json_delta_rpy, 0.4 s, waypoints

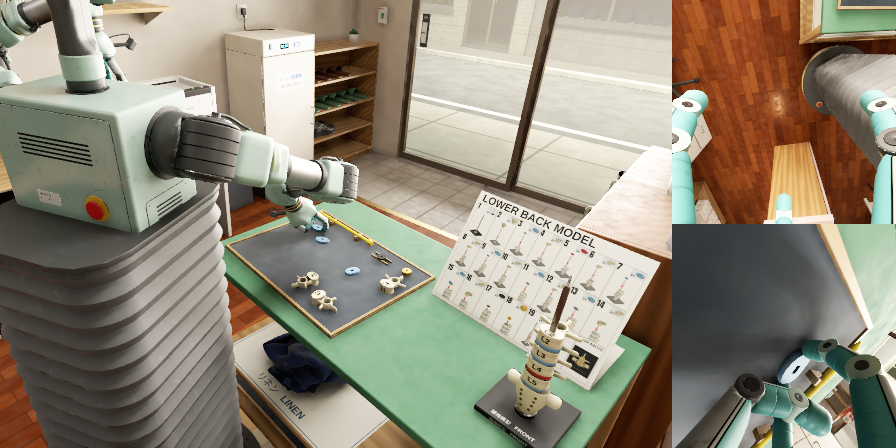R 619 -175 17, 55 -20 -81, 76 -27 59, 42, tips 0 28 102, 26 13 149, -26 13 149. L 344 295 454, 0 0 -100, 0 -100 0, 142, tips 0 82 147, 71 -41 147, -71 -41 147. Base. Camera -592 -663 778, 82 28 -49, 34 -94 3

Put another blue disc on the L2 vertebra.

{"right": {"position": {"x": -13.7, "y": -37.5, "z": 64.3}, "rotation": {"roll": 0.0, "pitch": 0.1, "yaw": -0.2}, "grip": 0.19, "thumb": {"thumb_x": 0.0, "thumb_y": -0.4, "thumb_z": -0.7}, "index": {"index_x": -10.4, "index_y": -3.1, "index_z": -2.7}, "middle": {"middle_x": 10.1, "middle_y": -2.2, "middle_z": -2.5}}, "left": {"position": {"x": 0.3, "y": -0.1, "z": 0.1}, "rotation": {"roll": 0.1, "pitch": 0.0, "yaw": 0.0}}, "base": {"forward": 0.0, "left": -0.1, "turn_left": 0.0}}
